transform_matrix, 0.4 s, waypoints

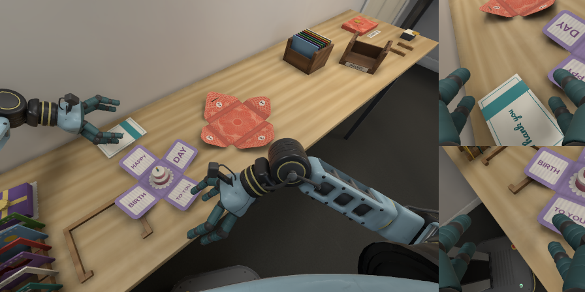R 275 -3 86, -5 76 -65, 95 -15 -26, 89, tips 19 -53 131, 19 52 132, -19 52 132, -19 -53 131. L 587 203 90, 19 -80 -57, -96 -4 -27, 90, tips 19 53 131, 19 -53 131, -19 -53 131, -19 53 131. Base. Head -11 54. Camera 125 -14 544, 57 -12 -81, -20 -98 0
right matrix: 0.295 0.954 -0.055 0.275 0.631 -0.152 0.761 -0.003 0.718 -0.259 -0.646 0.086; gripper: 0.089; thumb: 0.019 -0.053 0.131; index: 0.019 0.052 0.132; middle: -0.019 0.052 0.132; ring: -0.019 -0.053 0.131
left matrix: -0.195 -0.961 0.194 0.587 -0.604 -0.038 -0.796 0.203 0.773 -0.272 -0.573 0.090; gripper: 0.090; thumb: 0.019 0.053 0.131; index: 0.019 -0.053 0.131; middle: -0.019 -0.053 0.131; ring: -0.019 0.053 0.131
base: 0.000 0.000 0.000
head: -0.201 0.950

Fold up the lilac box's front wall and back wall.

right matrix: 0.294 0.954 -0.061 0.274 0.633 -0.147 0.760 -0.001 0.716 -0.262 -0.647 0.080; index: 0.019 0.053 0.132; middle: -0.019 0.053 0.132; ring: -0.019 -0.053 0.132
left matrix: -0.197 -0.959 0.202 0.587 -0.610 -0.042 -0.791 0.203 0.768 -0.279 -0.577 0.082; thumb: 0.019 0.053 0.130
